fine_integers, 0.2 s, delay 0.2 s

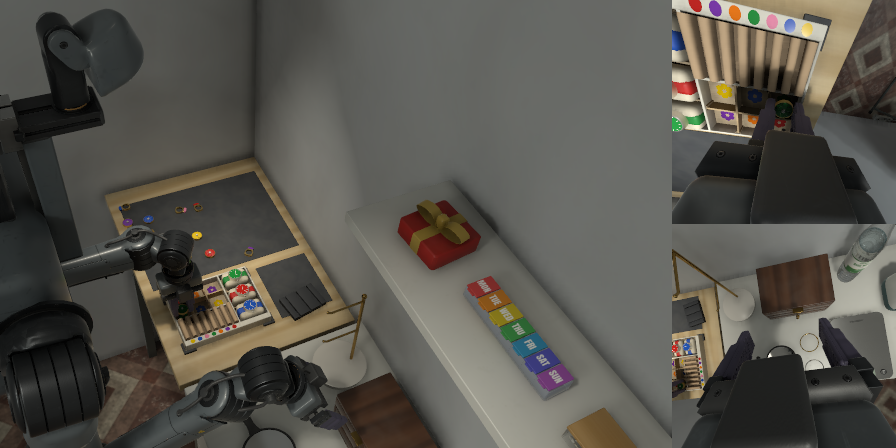R 441 -270 283, 59 0 -81, 0 -100 0, 94. L 318 195 36, 0 0 -100, -100 0 0, 26. Base. Camera 86 -762 1382, 38 57 -73, 88 -46 10
44084,-26982,28285,-29876,-22,-9662,9400,31777,19487,3576,22144,-22245,0,2599,0,0,0

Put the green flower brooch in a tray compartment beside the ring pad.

44085,-26985,28286,-29877,-21,-9663,9400,31781,19509,3597,22155,-22233,17,4099,-1,24,2
